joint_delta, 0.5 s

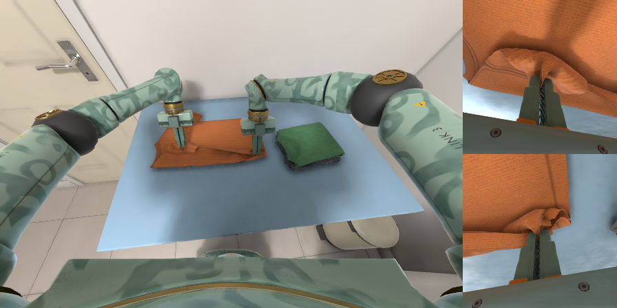R joints 97 10 -115 61 -94 105 -173, 492 -94 37, -45 -5 -89, 8 -100 1, 3. L joints 81 22 -81 55 140 -132 88, 522 190 40, -47 -4 -88, 10 -100 -1, 4. Torso joints 284. Base. Head 0 56. Camera 159 0 507, 56 0 -83, 0 -100 0

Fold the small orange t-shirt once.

R508519505552500493529497 L510538488585525505547499 B500500500 E501500
